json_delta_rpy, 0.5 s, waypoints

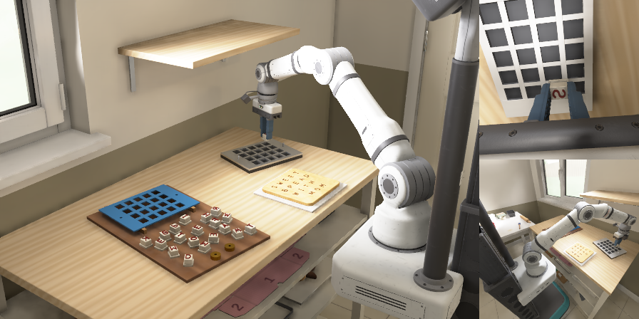R 675 -315 68, 0 1 -100, 93 -36 -1, 22. Base. Camera -370 1370 834, 52 -76 -40, -82 -57 0

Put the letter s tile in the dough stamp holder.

{"arm": {"position": {"x": 14.7, "y": -29.3, "z": -10.2}, "rotation": {"roll": -0.4, "pitch": -0.3, "yaw": 0.6}, "grip": 0.00}}
